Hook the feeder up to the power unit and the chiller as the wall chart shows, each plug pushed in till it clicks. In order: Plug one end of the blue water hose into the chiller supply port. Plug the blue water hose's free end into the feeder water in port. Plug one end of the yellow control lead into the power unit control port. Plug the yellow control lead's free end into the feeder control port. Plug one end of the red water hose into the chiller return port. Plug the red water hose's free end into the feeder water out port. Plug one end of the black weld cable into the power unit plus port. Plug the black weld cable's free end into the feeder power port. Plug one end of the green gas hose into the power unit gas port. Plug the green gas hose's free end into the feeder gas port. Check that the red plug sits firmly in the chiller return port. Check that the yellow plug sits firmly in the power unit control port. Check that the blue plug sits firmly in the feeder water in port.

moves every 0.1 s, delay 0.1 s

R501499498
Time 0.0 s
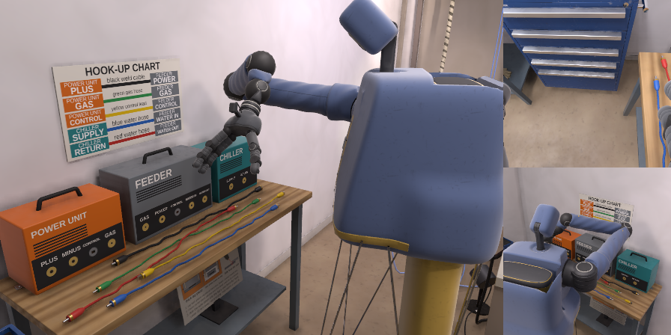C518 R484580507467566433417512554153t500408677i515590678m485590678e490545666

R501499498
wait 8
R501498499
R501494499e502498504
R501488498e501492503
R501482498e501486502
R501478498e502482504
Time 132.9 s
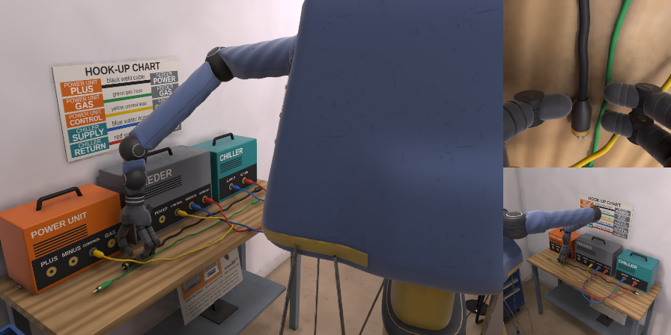C518 R405671544497599485589496455028t500474659i515524660m485524661e478519610

R501505499
R501504499
R500504499
R500504499
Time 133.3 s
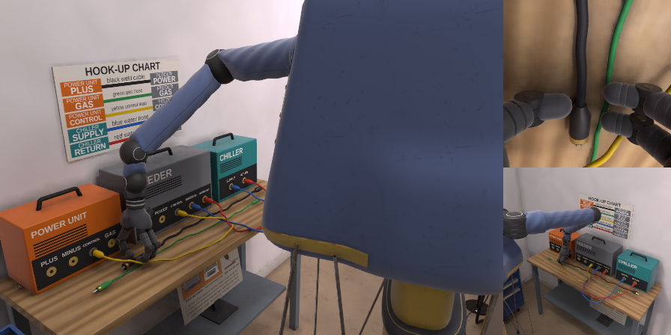C518 R405673544497599485589496455028t500474659i515524660m485524661e477521609

R500505499
R501505499
R501498499i500500501
hold
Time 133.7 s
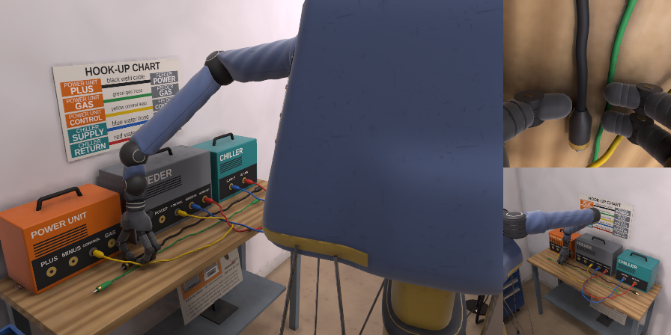C518 R405675544497599485589496455028t500474659i515524659m485524661e477523609

Rm500500499
hold
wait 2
R496499495
R492498491i500501501
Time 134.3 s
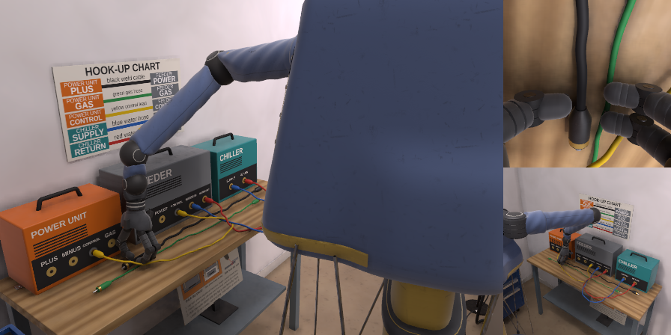C518 R405674544497599485589496455028t500474659i515524660m485524660e477522609

R491498487
R493499486
R497499490m500500501
R499499495
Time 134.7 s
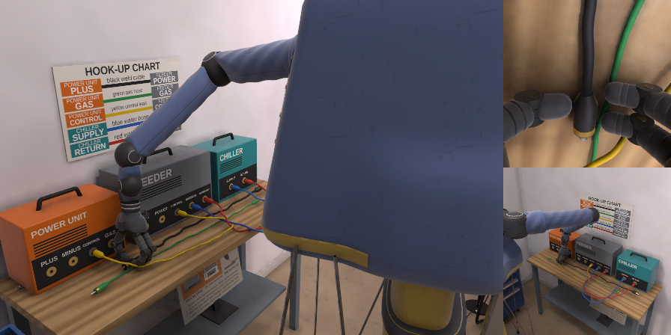C518 R402674540497599485589496455028t500474659i515525660m485525660e474523606

hold
Ri500500499
Rt500504500i500495500m500495500
Rt500505500m500494500
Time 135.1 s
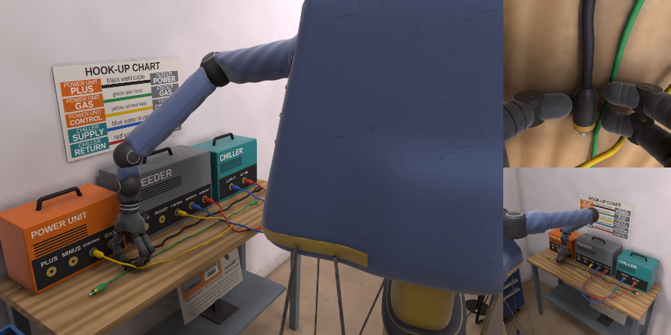C518 R401674539497599485589496455028t500474659i515525660m485525661e474523606

Ri500495500
Rt500503500i500495500m500494500
Rt500498500i500495500m500499500
Ri500495500m500500499
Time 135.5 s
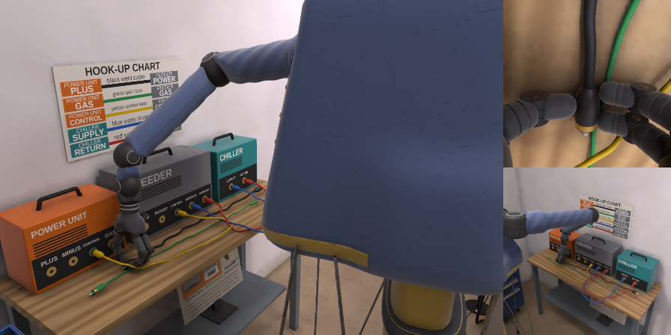C518 R401674539497599485589496455019t500479659i515519660m485520661e473523606

Ri500495500
Rt500506497i500497498m500494498
Rt500512494i500493496m500490496
Rt500516492i500490494m500487494
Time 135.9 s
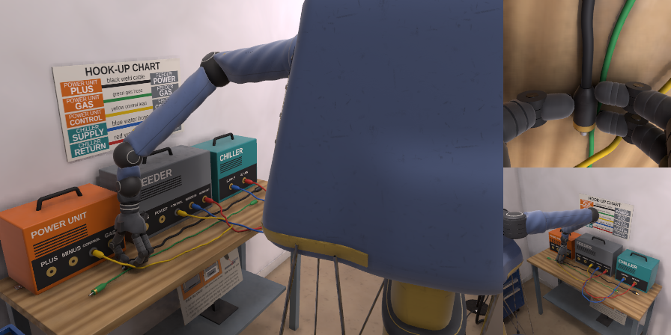C518 R402674539497599485589496455018t500477659i515516660m485519660e474523606

Rt500511495i500491496m500490496
hold
Rt500512494i500491495
Rt500513493i500489494m500488494
R501498499t500515492i500488494m500487494
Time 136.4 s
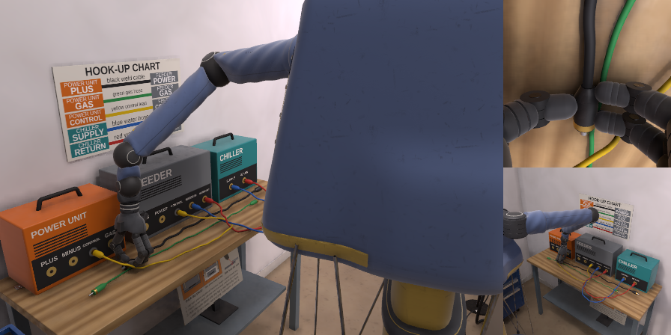C518 R401674539497599485589496455015t500479658i515516660m485518660e474523606

R507492499
R512484499501502501500
R511474499501507502500m500486493
R506466499501513503500e514483513
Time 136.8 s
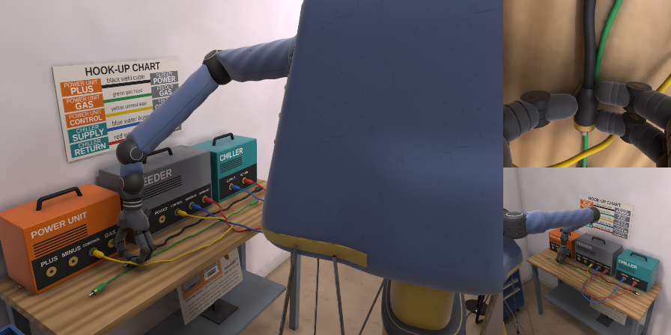C518 R404670539496599485588497453015t500480659i515516661m485518661e476522608

R503463499502516505500
R502465497503516507500
R499468493503516508500
R495471489503516509500
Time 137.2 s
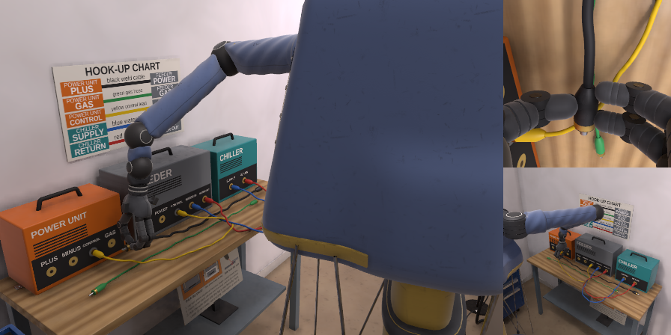C518 R405656539484598490576506435015t500480659i515516661m485518661e482515613

R491473486504516510500
R490475484503516511500
R490476481502516510500e490496492
R491476479501516509500e486495491
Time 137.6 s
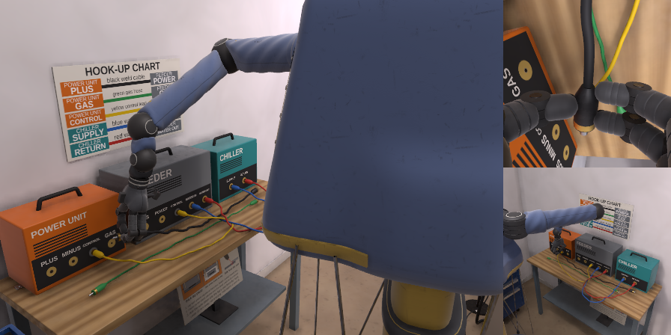C518 R401646534469595500557518420015t500480659i515516661m485518661e483513614

R490474475499516508500e484496489
R491474473496517507500e485496488
R491473472494517504500
R490471470492517502500
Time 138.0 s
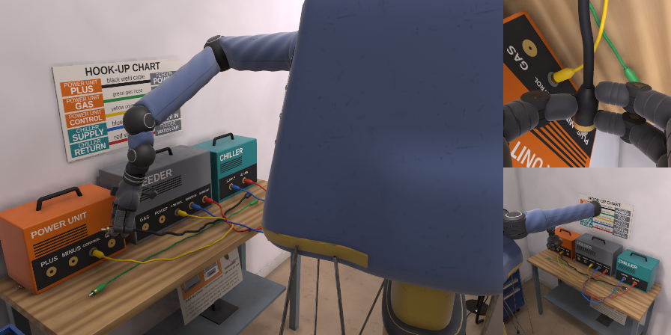C518 R397636525459591505534520408015t500480659i515516661m485518661e476510609

R489470469491517501500
R490471469490517501500
R490471469490516501500e485490487
R490471469491516501500
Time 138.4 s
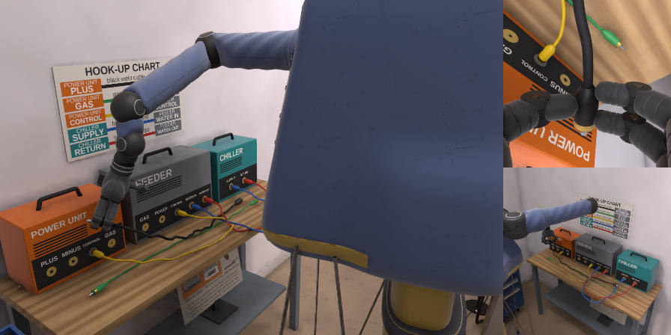C518 R392624512458591503510508401015t500480659i515516661m485518661e470507603

R490471468491516500500
R490470468490516500500
R490471469490516499500
R490471469490516498500
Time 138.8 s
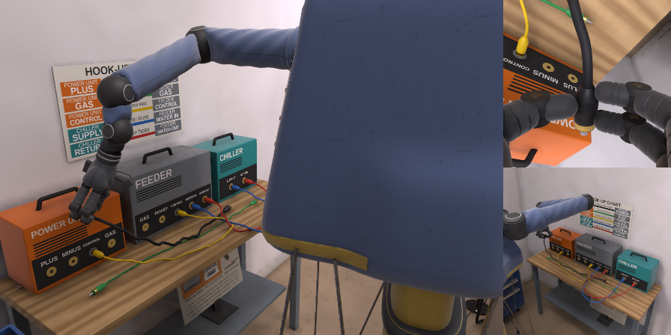C518 R388612500458591500486494401015t500480659i515516661m485518661e463503596

R489471469490515497500e487491485
R489471470490515496500e487489484
R489470469490516496500e486489482
R489472469491516495500e484488478
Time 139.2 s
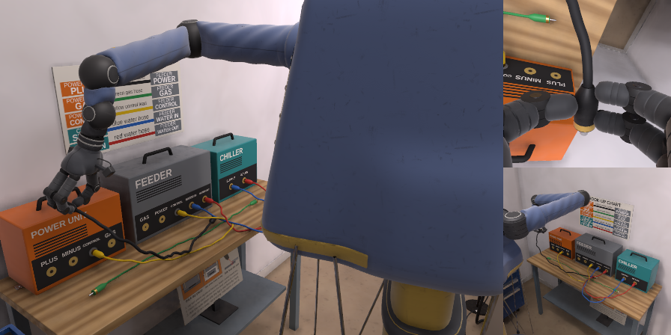C518 R383600487461592496464481409015t500480659i515516661m485518660e456498589

R489469467493517496500e481469469
R490471468496517497500e481462465
R491473470498516499500e483462464
R493478475499514499500e487466467
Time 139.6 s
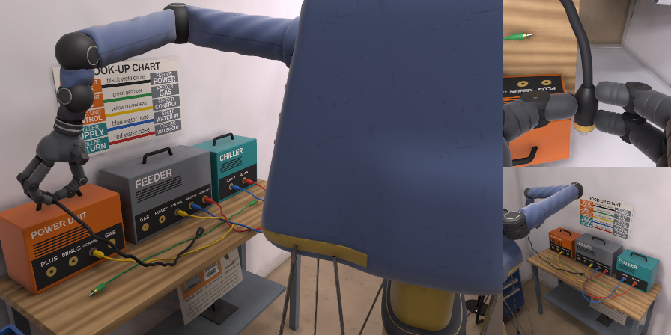C518 R378589475465594497442475422015t500480659i515516661m485518660e448486576

R495483483499511500500e492474476
R497489489499507500500
R499493494
R500497497500501500500
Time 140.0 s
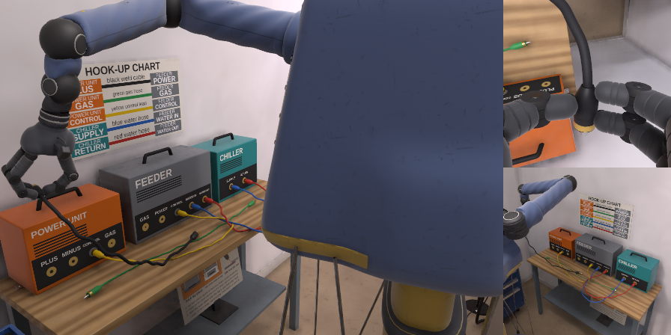C518 R376583468465594500432475431015t500480659i515516661m485518660e444475565

hold
hold
hold
hold
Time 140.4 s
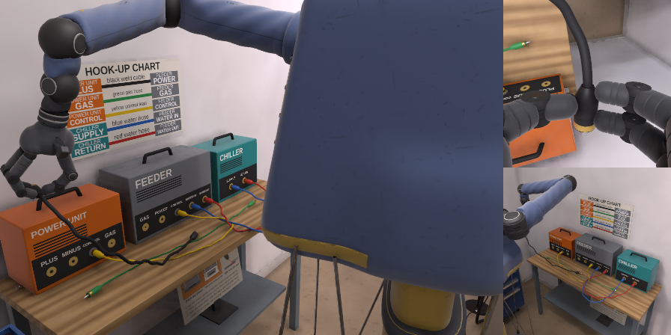C518 R376583468464593501432475431015t500480659i515516661m485518660e444475564

hold
R501499498
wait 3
R500508501
R499518505
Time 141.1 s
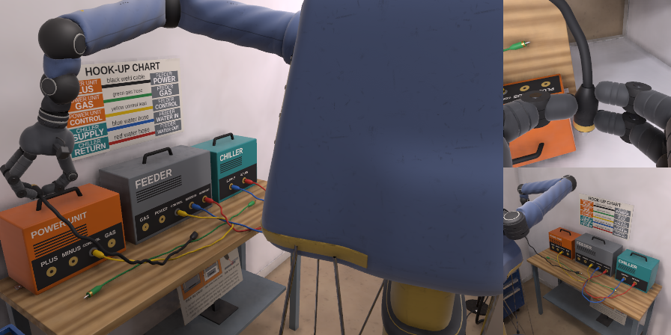C518 R376583468464593501432475431015t500480659i515516661m485518660e444475564

R498531511499499500500
R498540515499498501500e504531519
R499548519498497503500e508538526
R499548518498496506500e512540530
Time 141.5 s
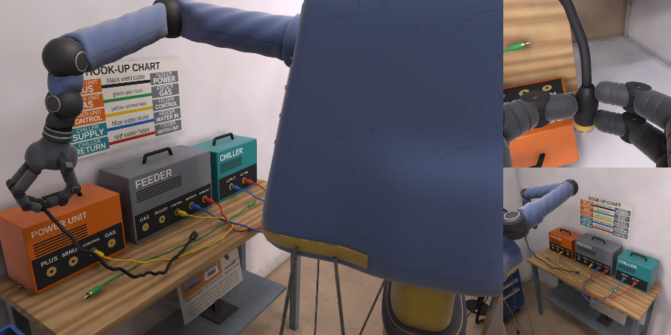C518 R375595472464593500433474430015t500480659i515516661m485518660e444484568

R499550519499496506500e512540527
R499550518500496505500e510538521
R497550518501497503500i500487493e508537516
R497551518502497501500
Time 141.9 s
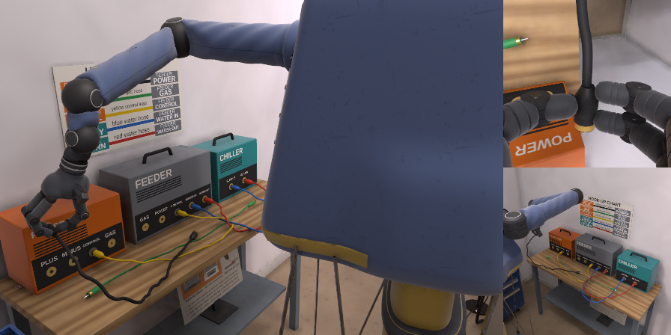C518 R374616480458591496439469427015t500480659i515516661m485518661e447498577

R497550518503498500500e504533507
R497549518503498499500e503530503
R496547518504498494500e497524494
R494545518505498489500e490521482
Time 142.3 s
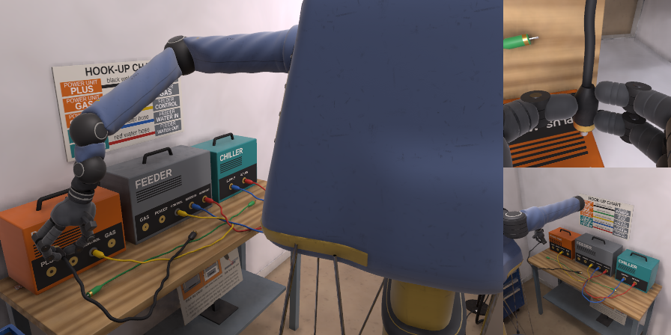C518 R372638488458591498442472424015t500480659i515516661m485518661e449512579

R490539517507499485500
R489534515507500484500
R487527515506500486500
R486523516504499489500
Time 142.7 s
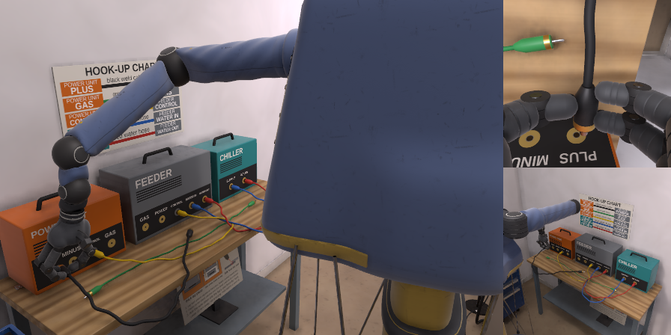C518 R369656496477597505439490421015t500480659i515516661m485518661e443519570

R486515514503499493500
R488507510e494505487
R493502505e498501495
hold
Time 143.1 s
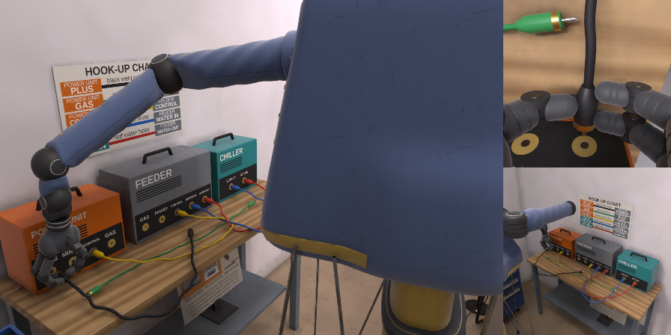C518 R363663502488599509440500420015t500480659i515516661m485518661e439523562

hold
hold
hold
hold
hold
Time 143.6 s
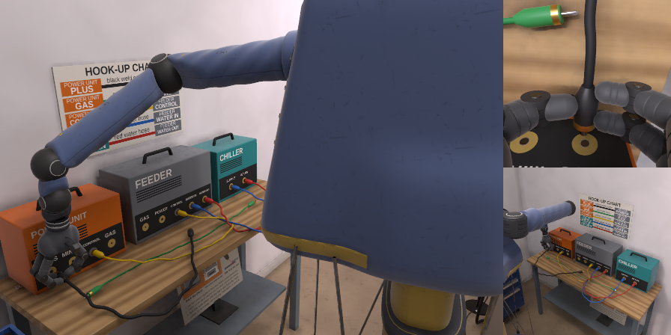C518 R363663503487599509440500420015t500480659i515516661m485518661e439523562

R500498499
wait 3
R500498500
R498498501500499500500
R496498502500498500500
R495498502500497499500
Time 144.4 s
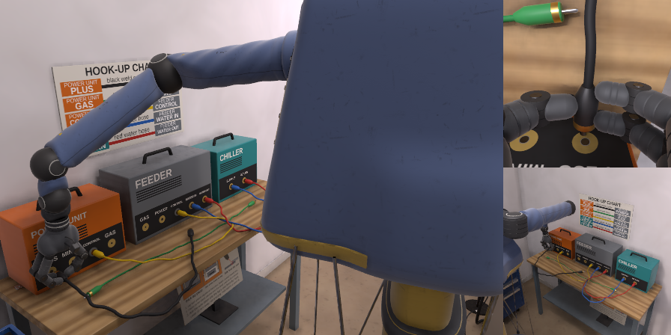C518 R362663503487599509440500420015t500480659i515516661m485518661e439523562

R495498502
R496498502
R496498502
R496498503
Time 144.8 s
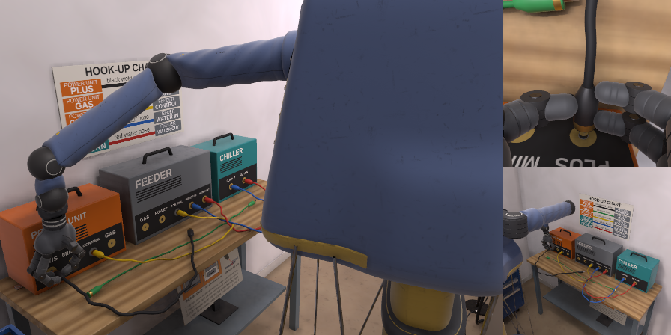C518 R360663505488599509442500419015t500480659i515516661m485518661e439522561

R496498503
R496499503
R495499504
R494498504
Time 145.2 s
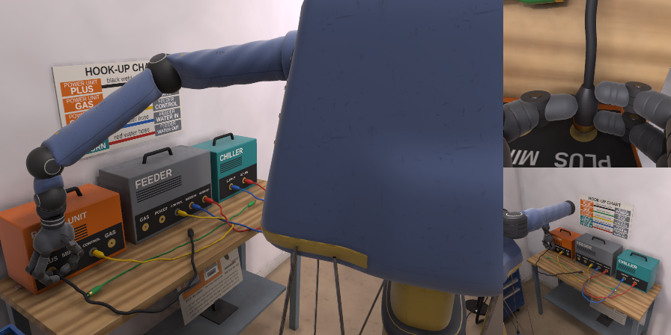C518 R358663506488599509442500418015t500480659i515516661m485518661e439523561

R494498504
R493498505
R493498506
R493498506
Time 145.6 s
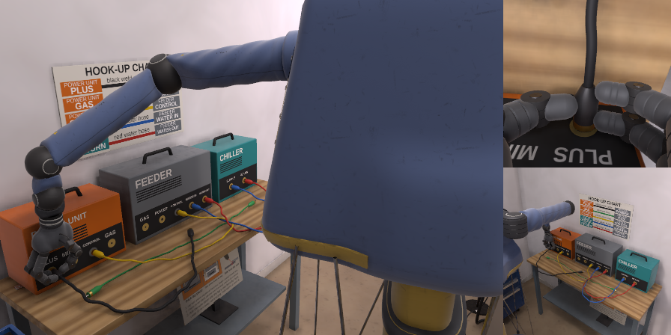C518 R357663507488599509442500418015t500480659i515516661m485517660e438523560

R491499507
R501499499500500500500
R502499498
R502500498500500500500
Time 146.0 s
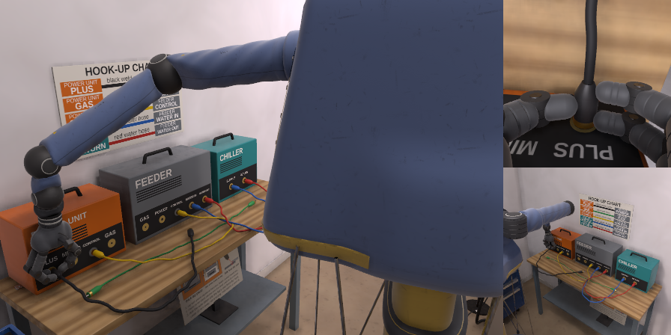C518 R356663507488599509442500418015t500480659i515517662m485517661e438523560

hold
R502499499
hold
hold
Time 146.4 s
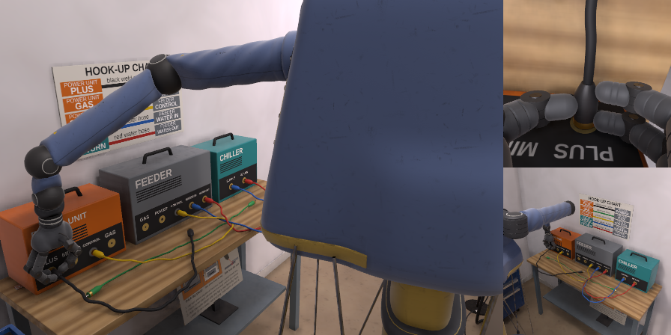C518 R356663507488599509442500418015t500480659i515517662m485517660e438523561

R503499498
hold
R504499497
hold
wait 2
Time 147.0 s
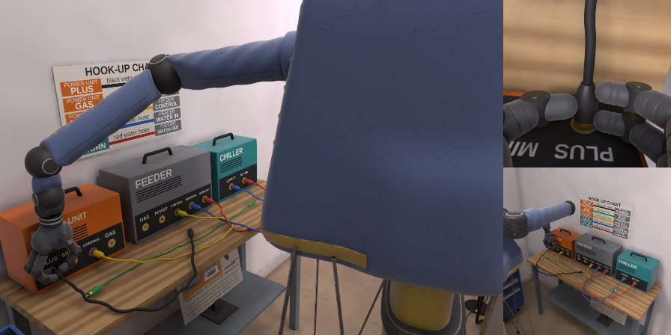C518 R356663507488599509442500418015t500480659i515517662m485517661e439523561

R503499498
hold
R501498499
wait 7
Rt500511494i500491494m500490495
Rt500503499i500497499m500497499
Rt500499500i500501500m500501500
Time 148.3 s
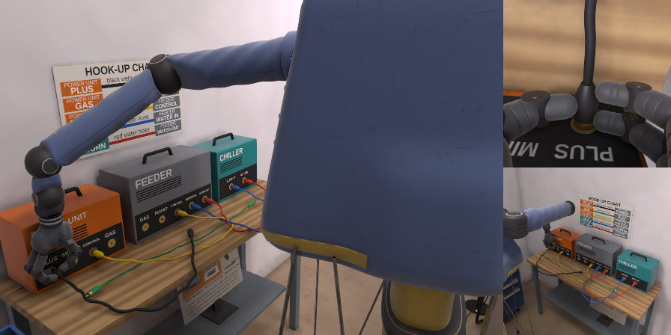C518 R356663507488599509442500418015t500480659i515517662m485517661e439523561

Rt500497500i500502500m500503500
R500499499t500496500i500504500m500504500
Rt500495500i500505500m500505500
Ri500507499m500505500
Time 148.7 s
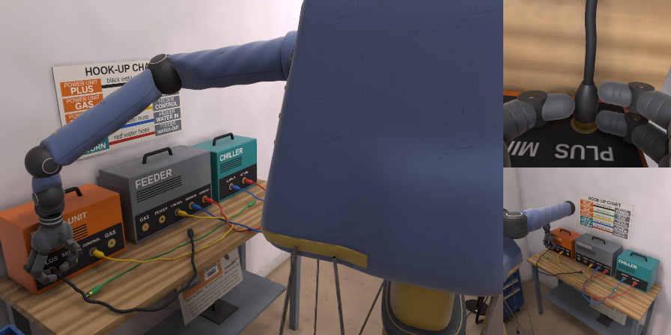C518 R356663507488599509442500418022t500476659i515520662m485520661e439523561

Ri500505499
Ri500502499
Ri500500499m500501499
R503497499
R509490498t500501500
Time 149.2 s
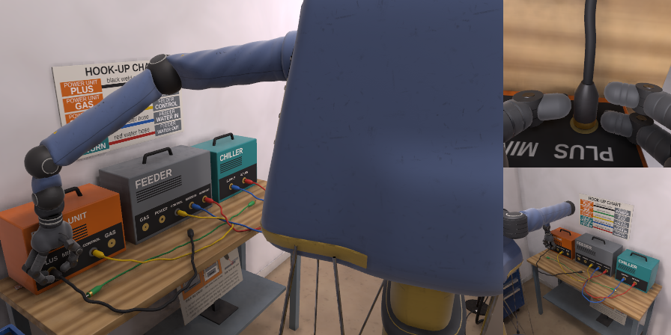C518 R356663507488599509442500418029t500473659i515525661m485524660e439523561

R517483498500501501500
R527479506499504504500
R536480517498507507500
R541485527497507510500e536491557
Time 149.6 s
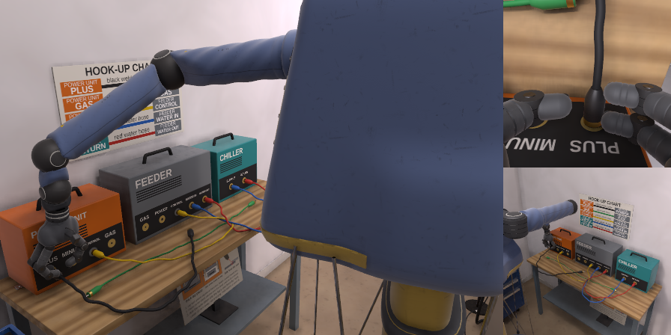C518 R363658508486599509440499420028t500474659i515524660m485525660e442520568

R542490533497507513500
R541495535497507515500
R542498536497508514500e554507559
R542499538497508511500e553504551
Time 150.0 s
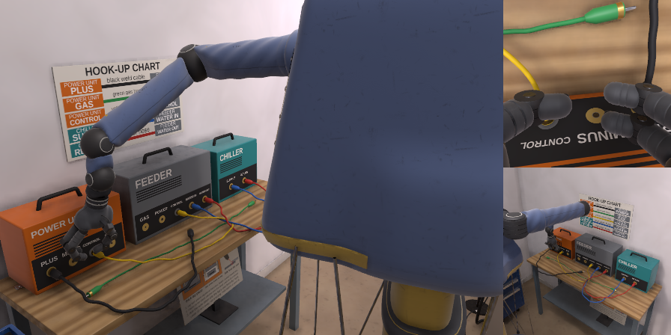C518 R379653521469595507434484427028t500474659i515524660m485525660e460517593

R540499538498509507500e548503542
R539499538499509503500e544503535
R539500538499509500500e542502531
R539499538499509499500e541499528
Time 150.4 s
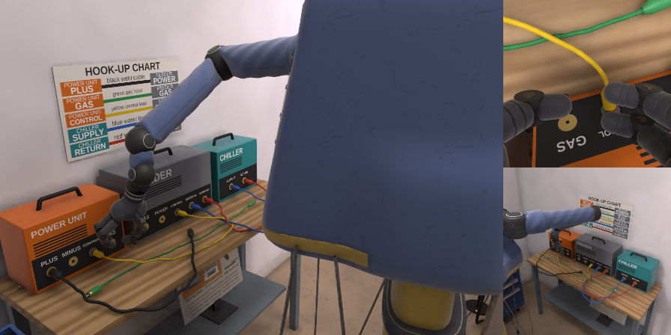C518 R396653537459591509428474436028t500474659i515524660m485525660e479518611

R539499538500510499500e540499526
R540499538500510499500e541498524
R539499537500509499500e541496522
R539499538500510496500e537495519
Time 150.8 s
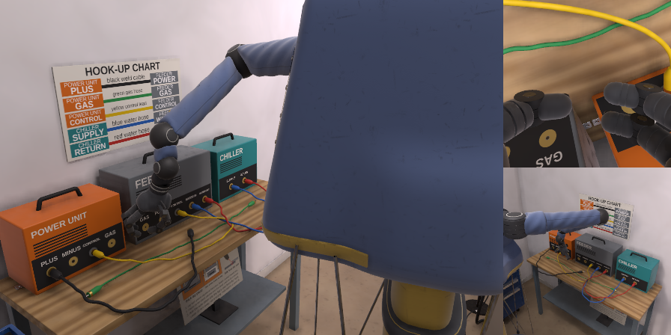C518 R412653554462591514419474447028t500474659i515524660m485525660e497517622

R537499538499510492500e531492515
R535502536497510487500e523491511
R534505535497510485500e517493508
R533509536496511484500e514497505
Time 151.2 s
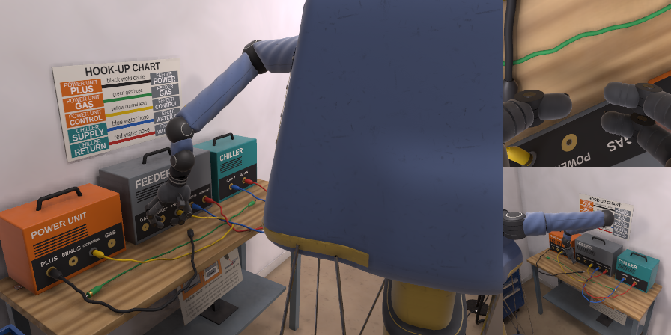C518 R428654570472595516411481459028t500474659i515524660m485525660e510514629

R532515534496511485500e513503505
R526520527496510488500e509508503
R520525519497508492500e506512502
R511522511e502511500
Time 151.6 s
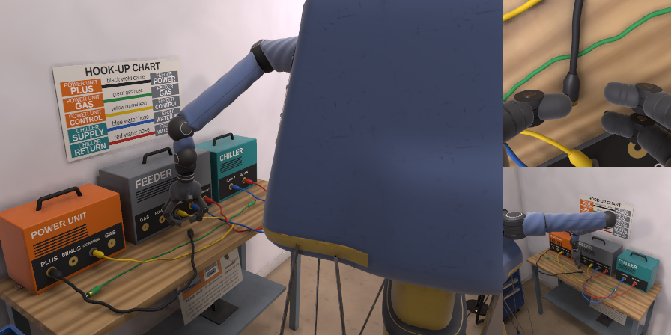C518 R442660584494599513403497474028t500474659i515524660m485525660e516515631

R507517505
R502507501
R501501499
hold
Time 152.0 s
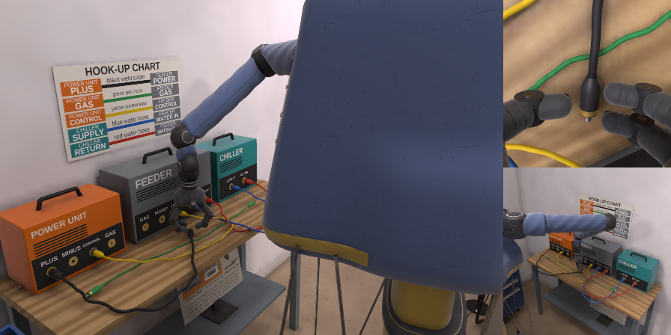C518 R445668588497599512403500478028t500474659i515524660m485525660e517518631

hold
Rt500503500i500497500m500496500
R499500500500501500500t500503498i500498499m500498499
R498501500t500503500i500497500m500497500
R498501500500501500500t500502499i500498499m500498500
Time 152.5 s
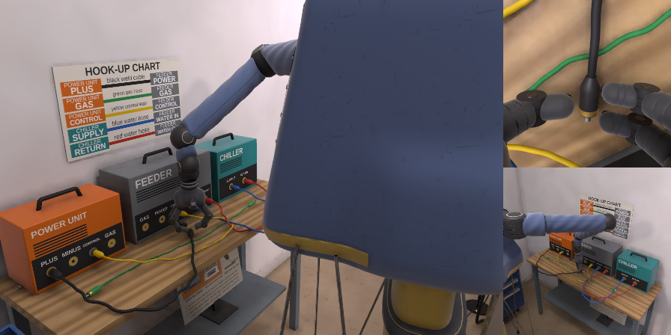C518 R445668588497599512402500478023t500477658i515522660m485522659e517518631

R499502500501501500500t500505498i500495498m500495499
R500503499t500500499i500499500m500499500
R500504499t500502499i500497499m500498499
R500504499t500498502i500502501m500502501
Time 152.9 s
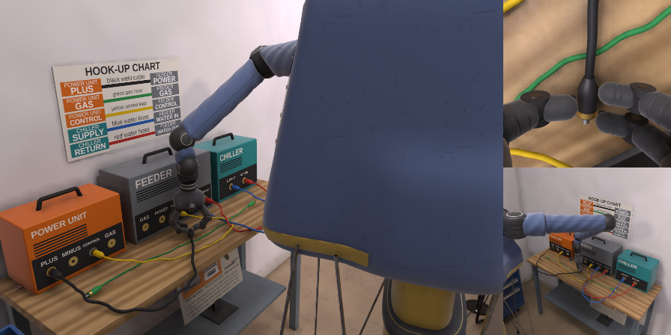C518 R444670588498599512402500479018t500479657i515519659m485519659e516519631

R500504499
R501504499
R501504499i500501501
R501505498t500499500
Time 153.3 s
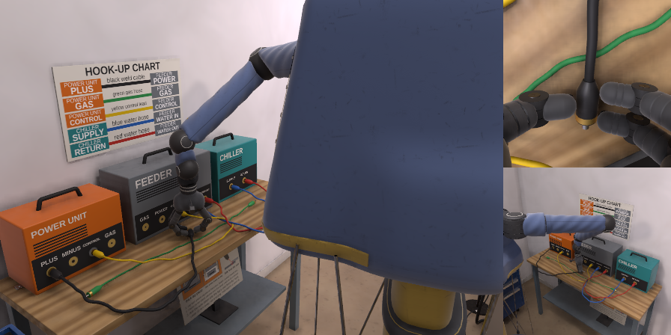C518 R444672588498599512402500479020t500478659i515521660m485521660e515521630

R501505498
R501504499
R500504499
R500504499
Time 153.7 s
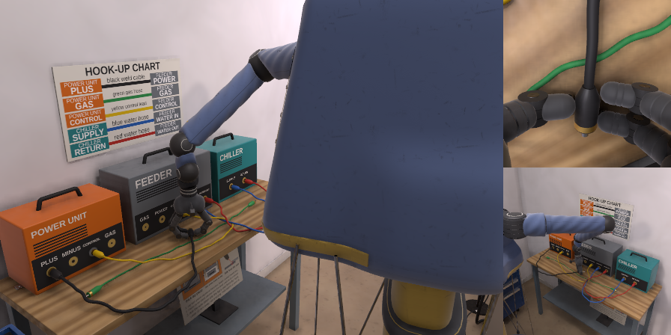C518 R444675588498599512402500479021t500477658i515521660m485521660e515522630

R500505499
R501505499
R501498499
Rm500499500
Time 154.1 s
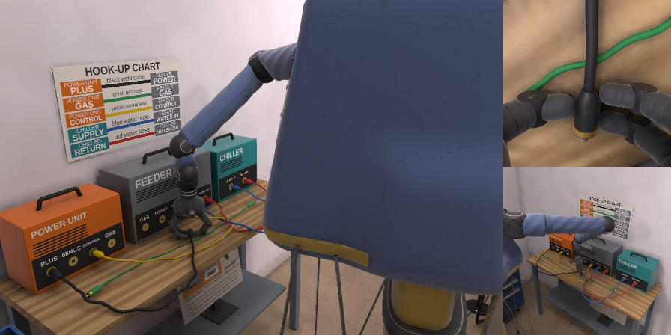C518 R444676588497599512402500479021t500477658i515520658m485521660e514523630

Ri500501502
hold
Rt500501500
hold
Ri500496501
R502499499i500495500
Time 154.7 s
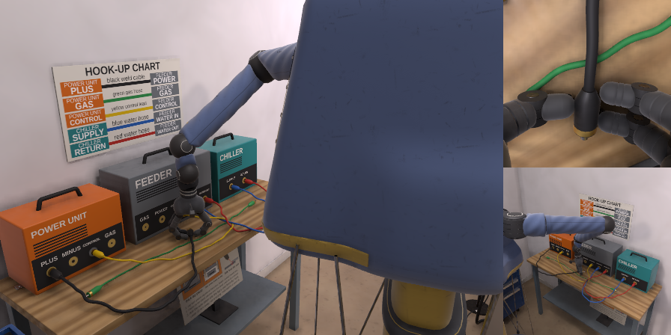C518 R444676588497599512402500479021t500477659i515521660m485521660e515523630

hold
R501499499500500500500t500502499i500499499m500498499
Rt500508496i500496498m500494497
Rt500513493i500492496m500490495
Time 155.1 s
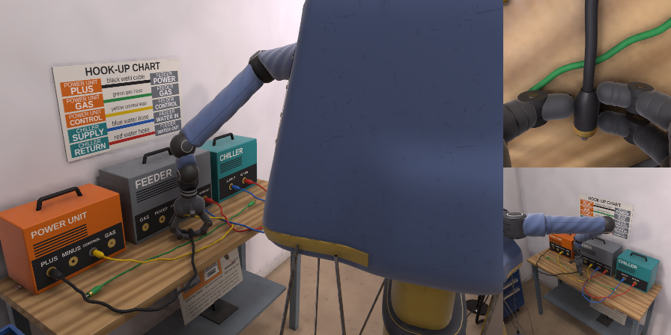C518 R444676588497599512402500479020t500477659i515518660m485521660e515523630

R501497499t500514493i500490495m500489495
R501489499i500489495m500488495
R500479499501498500500
R500473499502493503500t500509496i500491497m500491497
